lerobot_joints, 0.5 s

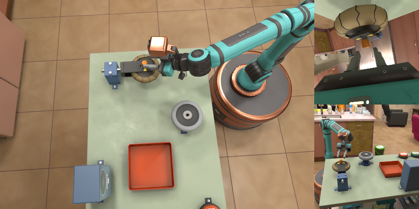R joints -35 -1 95 -59 44 69, 741 319 1152, 91 -9 -40, 10 100 0, 39. Camera 633 750 1996, 4 -28 -96, -99 -17 0
{"j1.pos": -35.4, "j2.pos": -1.2, "j3.pos": 94.8, "j4.pos": -59.3, "j5.pos": 44.4, "j6.pos": 69.5, "grip.pos": 35}

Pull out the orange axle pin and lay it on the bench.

{"j1.pos": -34.6, "j2.pos": 0.0, "j3.pos": 96.4, "j4.pos": -61.7, "j5.pos": 42.3, "j6.pos": 72.7, "grip.pos": 35}
